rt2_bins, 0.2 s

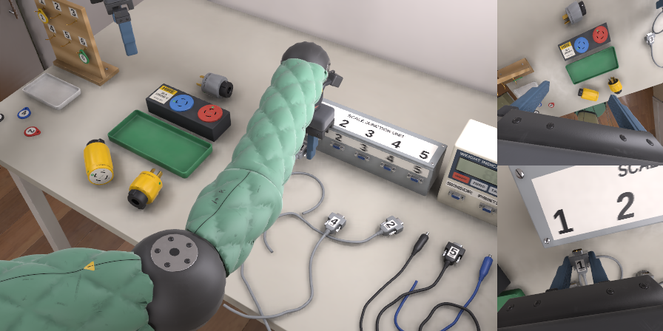R 944 73 844, -1 0 -100, 58 -82 0, 31. L 668 296 1068, 0 0 -100, 0 -100 0, 110. Camera 608 -632 1659, 20 64 -74, 94 -35 -5

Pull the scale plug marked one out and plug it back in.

0 132 130 128 128 128 128 206 128 128 128 128 128 128 0
